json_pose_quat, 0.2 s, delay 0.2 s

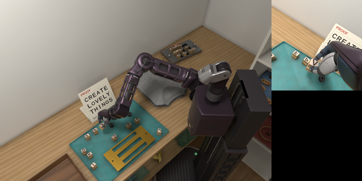R 579 -12 124, 19 20 -96, 72 -69 0, 7, tips 13 24 105, 13 50 106, 6 38 54, -8 35 49, -18 34 45. Base. Camera 384 696 1246, 1 -65 -76, -100 -3 1
{"arm": {"position": [0.579, -0.012, 0.124], "rotation": [0.056, -0.911, -0.388, -0.129], "gripper": 0.007, "thumb": [0.013, 0.024, 0.105], "index": [0.013, 0.050, 0.106], "middle": [0.006, 0.038, 0.054], "ring": [-0.008, 0.035, 0.049], "little": [-0.018, 0.034, 0.045]}, "base": [0.000, 0.000, 0.000]}

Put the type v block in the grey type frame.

{"arm": {"position": [0.556, -0.132, 0.164], "rotation": [0.053, -0.913, -0.385, -0.128], "gripper": 0.000, "thumb": [0.014, 0.033, 0.102], "index": [0.014, 0.042, 0.104], "ring": [-0.008, 0.035, 0.048]}}
